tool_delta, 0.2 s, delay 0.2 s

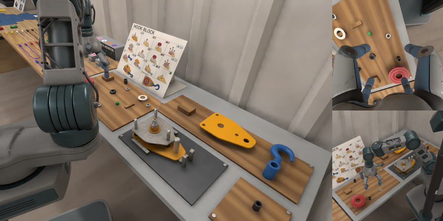R -308 397 798, 0 100 -1, -92 1 39, 124, tips 0 -71 157, 71 0 158, 0 71 158, -71 0 157. Base. Camera 540, 3 60 80, 100 -5 0

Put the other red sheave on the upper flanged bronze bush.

R462606532499499500501t500499500i500500500m500500500r500500500 B500500500
